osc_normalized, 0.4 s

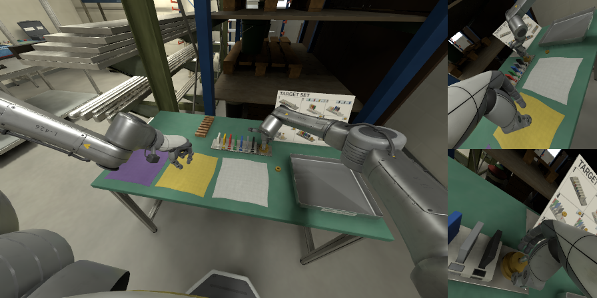R 809 -106 48, 2 -3 -100, 96 -26 2, 47, tips 13 19 134, 26 82 135, 7 83 135, -11 43 71. L 471 227 201, 0 -1 -100, -83 56 0, 7, tips 16 -34 134, 17 -68 135, 7 -47 80, -11 -43 71. Base. Head 10 44. Camera 137 16 634, 70 13 -70, 18 -98 0

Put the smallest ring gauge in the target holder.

[-0.011, -0.006, 0.194, 0.000, 0.000, 0.000, 0.09, 0.000, 0.000, 0.000, 0.000, 0.000, 0.000, 0.000, 0.000, 0.000, 0.000, 0.000, 0.000, 0.000, 0.000, 0.000, 0.000, 0.000, 0.000, 0.88, 0.000, 0.000, 0.000, 0.000, 0.000, 0.000, 0.000, 0.000, 0.000, 0.000, 0.000, 0.000, 0.000, 0.000, 0.000, 0.000, 0.000]
